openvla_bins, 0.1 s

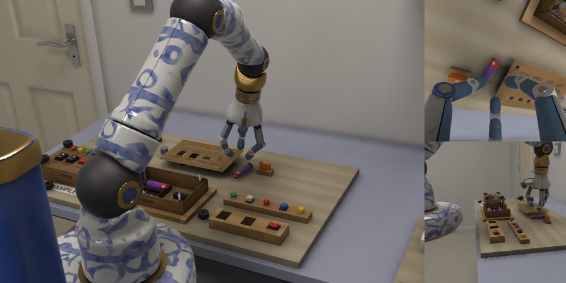R 70 22 1496, -9 83 54, -80 -39 46, 35, tips 0 -26 146, 22 13 147, -22 13 146. Base. Camera 766, -7 -90 -44

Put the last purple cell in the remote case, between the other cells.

129 129 129 128 130 129 64 128 128 128 128 128 128 128 128 128 128 128 128
